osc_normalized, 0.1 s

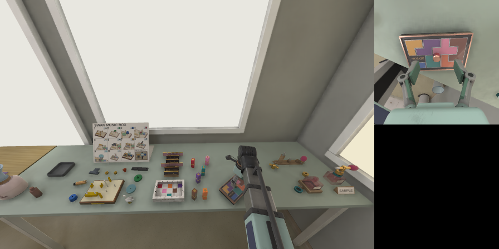R 575 230 75, 0 0 -100, 94 -33 0, 73. Base. Camera 30 220 740, 71 48 -51, 56 -83 0

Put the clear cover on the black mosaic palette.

[0.000, 0.000, 0.093, 0.000, 0.000, 0.000, -1.00, 0.000, 0.000, 0.000]
